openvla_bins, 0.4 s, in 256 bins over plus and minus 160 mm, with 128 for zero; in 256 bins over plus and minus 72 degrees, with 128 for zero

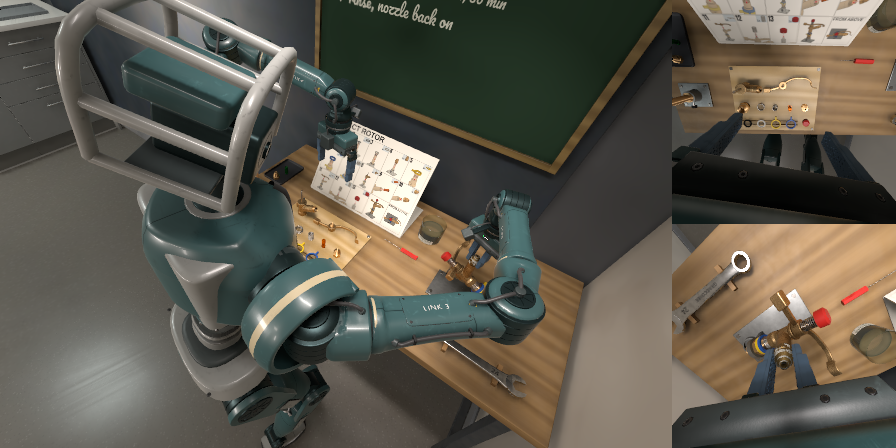R 382 97 860, -7 67 73, -52 -65 55, 23. L -4 -166 902, -7 68 73, 65 59 -48, 110. Base. Camera 850, 7 -68 -73

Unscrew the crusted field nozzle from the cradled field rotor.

128 128 128 133 73 68 0 128 128 128 128 128 128 255 128 128 128
